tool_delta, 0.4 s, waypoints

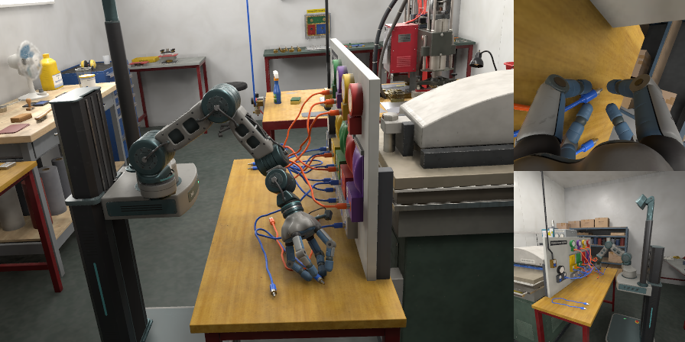R 106 691 1048, 29 69 -66, -45 -51 -73, 40, tips 0 -30 158, 30 0 158, 0 29 157, -30 0 158. Base. Camera 1522, -3 36 93, 100 7 0

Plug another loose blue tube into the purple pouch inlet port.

R499499502502503496491t500507497i489500496m500491497r510500496 B500500500
